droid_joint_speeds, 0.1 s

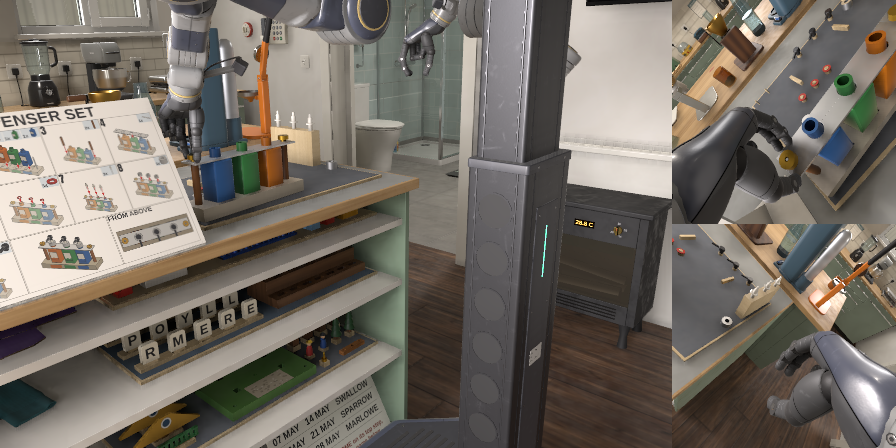R joints 92 70 -57 113 83 -90 -2, 387 -375 1146, 0 0 -100, 97 26 0, 34, tips 15 22 124, 24 72 126, 6 71 125, -10 40 66, -21 39 59. L joints 84 100 -109 113 82 -33 16, 434 312 1027, 0 0 -100, -95 30 0, 38, tips 15 -20 124, 24 -73 125, 6 -73 125, -10 -40 66, -22 -39 59. Torso joints 663. Base. Camera -580 916 1247, 67 -67 -32, -71 -70 -3

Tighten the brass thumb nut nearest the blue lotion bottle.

[0.00, 0.00, 0.00, 0.00, 0.00, 0.00, 0.00, 0.64, 0.000, 0.000, 0.000, 0.000, 0.000, 0.000, 0.000, 0.000, 0.000, 0.000, 0.000, 0.000, 0.000, 0.000, 0.000, -0.02, 0.02, 0.01, 0.03, -0.21, -0.05, 0.36, 0.72, 0.010, -0.080, -0.020, 0.000, 0.040, -0.010, 0.000, 0.040, -0.010, 0.000, 0.000, -0.020, -0.002, 0.000, -0.011, 0.000, 0.000, 0.000, 0.00]
